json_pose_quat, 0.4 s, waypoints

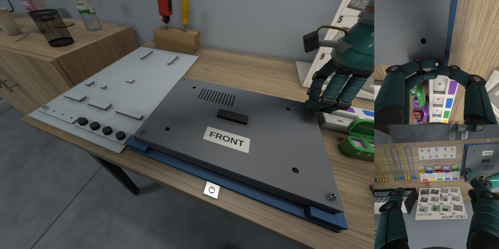R 398 -388 484, 0 0 -100, 0 100 0, 126, tips 0 -75 146, 12 74 147, -12 74 147. L 495 -140 38, -3 0 -100, 100 0 -3, 0, tips 0 9 130, 12 -9 132, -12 -5 130. Base. Head 22 49. Camera 179 29 236, 61 24 -75, 37 -93 0
{"right": {"position": [0.398, -0.388, 0.484], "rotation": [0.001, 0.001, 1.000, 0.000], "gripper": 0.126, "thumb": [0.000, -0.075, 0.146], "index": [0.012, 0.074, 0.147], "middle": [-0.012, 0.074, 0.147]}, "left": {"position": [0.495, -0.140, 0.038], "rotation": [0.010, -0.708, -0.706, 0.012], "gripper": 0.000, "thumb": [0.000, 0.009, 0.130], "index": [0.012, -0.009, 0.132], "middle": [-0.012, -0.005, 0.130]}, "base": [0.000, 0.000, 0.000], "head": [0.379, 0.851]}

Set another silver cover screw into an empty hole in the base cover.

{"right": {"rotation": [0.001, 0.000, 1.000, 0.000]}, "left": {"position": [0.496, -0.139, 0.035], "rotation": [0.013, -0.708, -0.706, 0.010], "thumb": [0.000, 0.006, 0.128], "index": [0.012, -0.004, 0.129]}, "base": [0.001, 0.000, 0.000]}
